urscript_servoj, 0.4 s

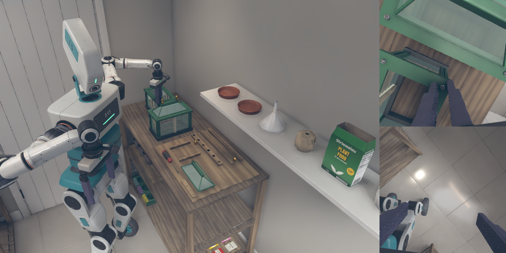R joints 159 73 -130 119 -62 105 -137, 320 -349 343, 0 0 -100, 0 -100 0, 128. L joints 81 132 -85 109 -85 87 -32, 124 615 173, -1 -2 -100, -16 -99 2, 18. Torso joints 394. Base. Camera 888 -999 1159, -26 79 -56, 95 32 0
servoj([2.7712, 1.2744, -2.2610, 2.0800, -1.0739, 1.8399, -2.3835]) # right
rq_move(0) # right
servoj([1.4177, 2.3045, -1.4913, 1.9050, -1.4762, 1.5233, -0.5572]) # left
rq_move(220) # left
set_torso([0.394])
set_base([0.000, 0.000, 0.0000])

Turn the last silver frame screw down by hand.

servoj([2.7672, 1.2795, -2.2647, 2.0870, -1.0803, 1.8346, -2.3820]) # right
servoj([1.3971, 2.3080, -1.4964, 1.9094, -1.4716, 1.4967, 0.3880]) # left
set_torso([0.397])
